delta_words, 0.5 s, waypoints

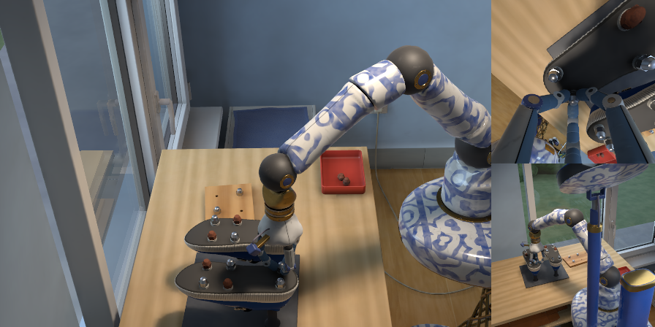R 15 1107 1099, 0 100 0, -36 1 93, 11, tips 0 -13 145, 13 7 145, -12 6 145. Base. Camera 1278, -3 60 80, 100 6 0

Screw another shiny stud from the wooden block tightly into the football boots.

R left 1 away 1 cw 40 close 3t500520488i474487482m523486482 B500500500
